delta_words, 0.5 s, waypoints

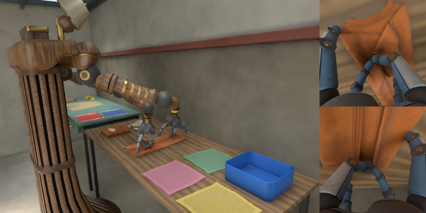R 89 617 1704, -6 95 30, -17 -31 94, 0, tips 0 -12 175, 115 0 177, 0 7 173, -116 0 177. L -124 603 1439, -11 99 5, -88 -12 45, 0, tips 0 11 175, 115 0 177, -1 -8 173, -116 0 177. Base. Camera 649, -1 22 98, 100 4 0

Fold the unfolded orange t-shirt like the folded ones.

R right 3 down 2 near 9 tipnear 9 ccw 1 tipright 2t500509495i504500499m500489493r496500498 L right 10 down 1 near 4 tipnear 2 tipright 4t500494497i504500497m501507496r496500498
